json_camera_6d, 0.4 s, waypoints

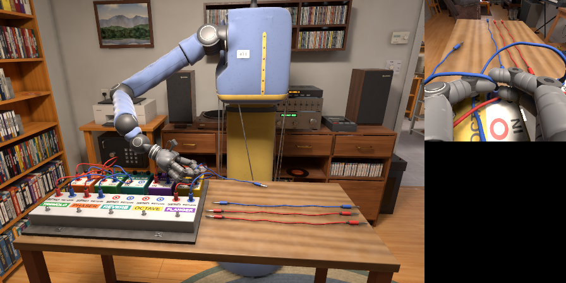R -53 134 982, 87 47 -10, -27 30 -91, 0, tips 0 -10 155, 15 0 156, -15 15 159. Base. Camera 537, -1 -95 -33
{"arm": {"position": [-0.053, 0.134, 0.982], "rotation": [0.404, -0.826, -0.392, -0.267, 0.303, -0.915], "gripper": 0.000, "thumb": [0.000, -0.010, 0.155], "index": [0.015, 0.000, 0.156], "middle": [-0.015, 0.015, 0.159]}, "base": [0.000, 0.000, 0.000]}

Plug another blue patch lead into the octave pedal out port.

{"arm": {"position": [-0.051, 0.135, 0.984], "rotation": [0.389, -0.825, -0.409, -0.266, 0.324, -0.908], "gripper": 0.013, "thumb": [0.000, -0.021, 0.158], "index": [0.015, 0.019, 0.160], "middle": [-0.015, 0.020, 0.159]}, "base": [0.000, 0.000, 0.000]}
